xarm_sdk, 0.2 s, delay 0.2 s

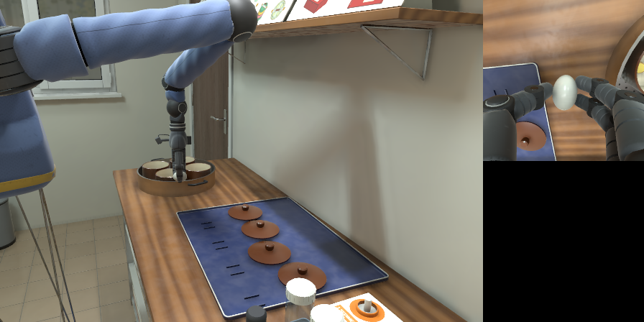R 628 -48 133, -4 -6 -100, 52 85 -7, 30, tips 0 -27 176, 15 26 177, -15 27 178. Base. Camera -81 -1188 599, 64 71 -29, 74 -67 2
arm.set_servo_cartesian([628.0, -47.6, 133.1, -175.8, 0.0, 148.6])
arm.set_gripper_position(170)
arm.move_thumb(0.0, -26.6, 176.3)
arm.move_index(15.2, 26.0, 177.4)
arm.move_middle(-15.2, 26.8, 177.6)
base.move(0.0, 0.0, 0.0)

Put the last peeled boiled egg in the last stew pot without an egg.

arm.set_servo_cartesian([657.6, 53.5, 134.1, -177.3, 0.3, 146.8])
arm.set_gripper_position(87)
arm.move_thumb(0.0, -23.3, 175.2)
arm.move_index(15.2, 23.8, 176.9)
arm.move_middle(-15.2, 23.2, 176.7)
